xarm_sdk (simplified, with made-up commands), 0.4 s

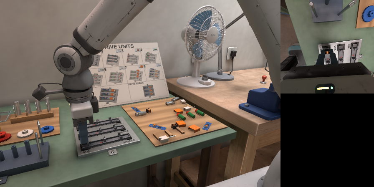R 381 418 888, 11 0 -99, 99 6 11, 17. Camera -95 420 1172, 89 -32 -33, -34 -94 0
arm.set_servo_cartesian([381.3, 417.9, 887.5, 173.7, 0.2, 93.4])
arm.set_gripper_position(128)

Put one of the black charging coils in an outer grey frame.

arm.set_servo_cartesian([380.8, 416.3, 878.8, 173.7, 0.1, 93.4])
arm.set_gripper_position(0)
